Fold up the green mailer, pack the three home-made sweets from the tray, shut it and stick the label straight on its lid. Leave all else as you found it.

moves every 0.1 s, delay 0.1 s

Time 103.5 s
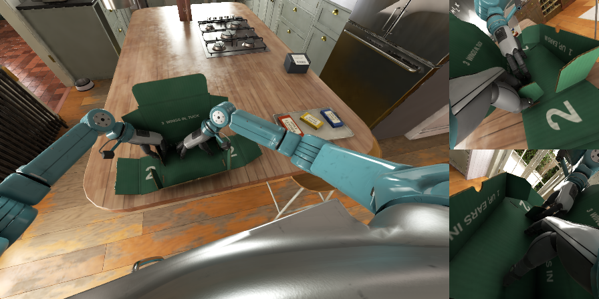C554 R471633341498600501401498490096t515488623i521606624m505609625e556586310 L436629338504600492409500458000t518459624i522445626m504446625e395573266 E482555

Rm499497501 L495515496498500501500t497500500i499504498m501501500
L495517495
Rt501502501m499496501 L495518494i500503499
Rt501502501 L495519494
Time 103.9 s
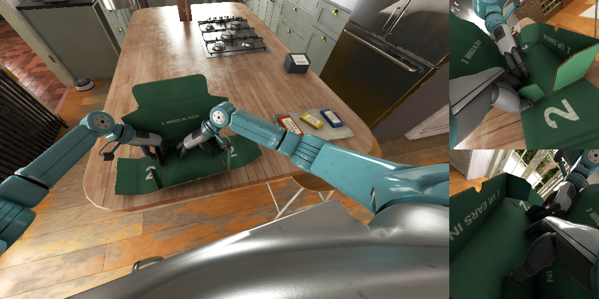C554 R471633341497600501401498490096t515487622i521606624m504609625e556586310 L435630337504600493409500458000t517461624i521447625m505446624e395573265 E482555

Rm499495501 L496520493497500500500
L496522493496500500500
Rm500494501 L496523493495500500500
Rt501503501 L497520494
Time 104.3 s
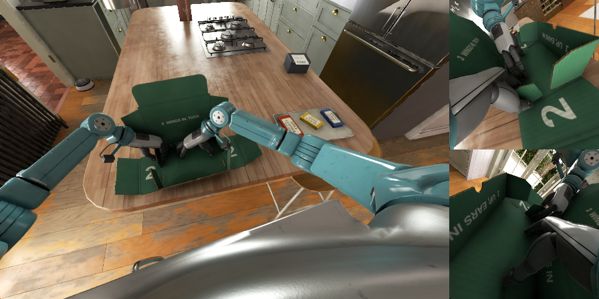C554 R471633341497600501401497490096t515487623i521606624m504608625e556586310 L435632336505600491409500458000t515461624i521447625m505446624e395574265 E482555

L497520494496500500500
L497520493
Rm500495500
hold
Rt501503501
